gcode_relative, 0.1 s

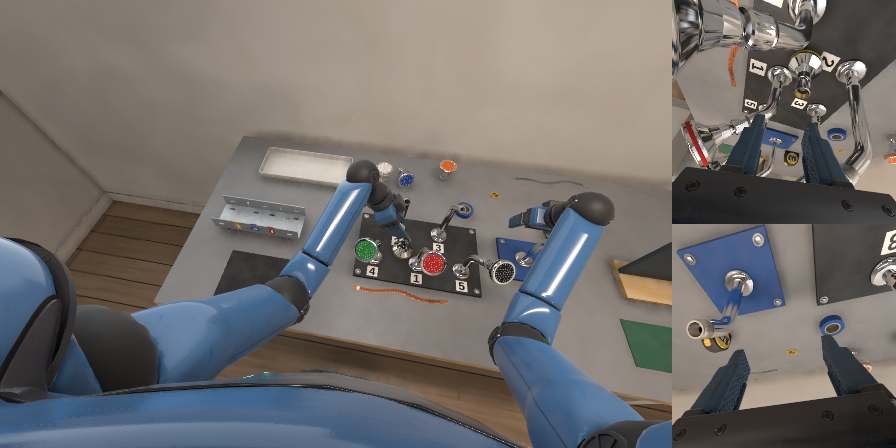R 627 -437 198, 43 -5 -90, 5 100 -3, 80. L 558 -83 193, 3 -54 -84, 99 15 -6, 42. Base. Camera 99 13 868, 54 10 -84, 19 -98 0

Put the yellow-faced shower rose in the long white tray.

T2 G91 G1 X0.6 Y-2.0 Z-11.6
